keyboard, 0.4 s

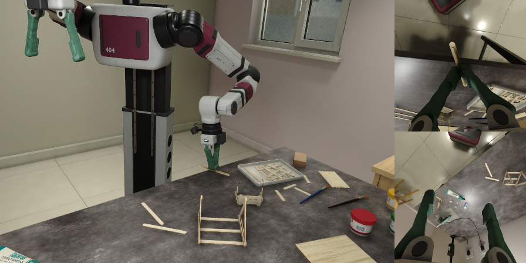R -297 93 667, 0 100 0, 97 0 -25, 100. L 86 482 959, 12 99 -7, 49 0 87, 0. Camera 503, 2 35 94, 100 -6 0

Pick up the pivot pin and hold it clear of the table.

L> a24 r3 w14 e1 z20
